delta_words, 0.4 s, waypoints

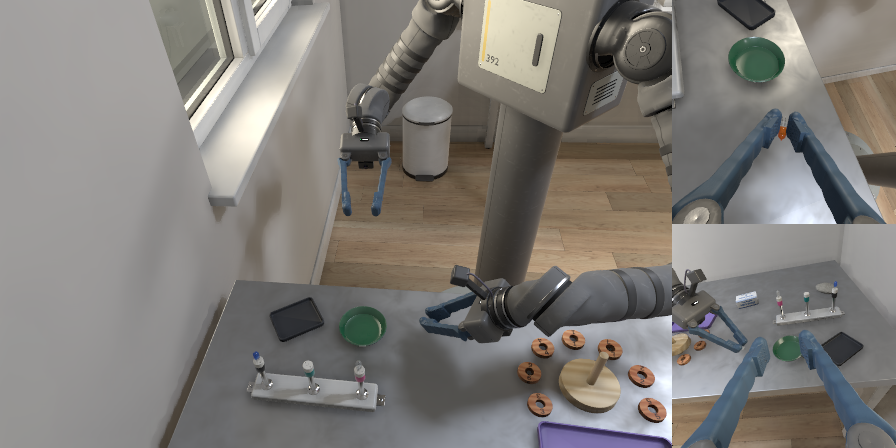R -6 594 704, -11 35 -93, -99 0 12, 38. L 108 730 530, -58 70 42, 55 -5 84, 8. Camera 1583, -6 67 74, 100 9 0

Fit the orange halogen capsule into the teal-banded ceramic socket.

R right 0 L up 52 tipaway 17 ccw 20 tipright 12 close 8
